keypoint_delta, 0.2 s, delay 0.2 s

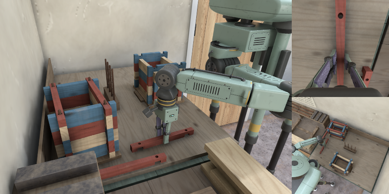R 74 499 618, 0 100 0, 41 0 -91, 19. Base. Camera 1340, 1 47 88, 100 -1 0

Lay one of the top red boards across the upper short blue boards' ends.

R500464500504500491496500509 B500500500
